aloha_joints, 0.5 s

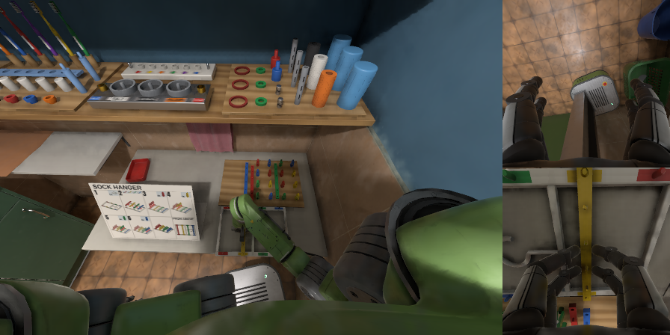R joints -33 -28 42 81 142 115 97, 339 -26 841, 2 2 -100, 20 98 2, 16, tips 18 -16 146, 18 16 146, -18 16 146, -18 -16 146. L joints 90 -53 65 81 38 -113 103, 83 440 871, 0 0 -100, 91 -42 0, 126, tips 18 74 147, 18 -74 147, -18 -74 147, -18 74 147. Torso joints 816. Base. Head -12 54. Camera 102 -14 1652, 57 -12 -81, -20 -98 0
[1.564, -0.930, 1.139, 1.410, 0.656, -1.981, 1.794, 1.00, 0.018, 0.074, 0.147, 0.018, -0.074, 0.147, -0.018, -0.074, 0.147, -0.018, 0.074, 0.147, -0.581, -0.492, 0.739, 1.418, 2.478, 2.013, 1.688, 0.13, 0.018, -0.016, 0.146, 0.018, 0.016, 0.146, -0.018, 0.016, 0.146, -0.018, -0.016, 0.146, 0.816, 0.000, 0.000, 0.000, -0.202, 0.949]

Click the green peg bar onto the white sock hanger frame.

[1.563, -0.930, 1.139, 1.410, 0.655, -1.980, 1.794, 1.00, 0.018, 0.074, 0.147, 0.018, -0.074, 0.147, -0.018, -0.074, 0.147, -0.018, 0.074, 0.147, -0.368, -0.489, 0.896, 1.387, 2.360, 2.225, 1.358, 0.22, 0.019, -0.022, 0.147, 0.018, 0.022, 0.146, -0.018, 0.022, 0.146, -0.018, -0.022, 0.147, 0.816, 0.000, 0.000, 0.000, -0.201, 0.949]
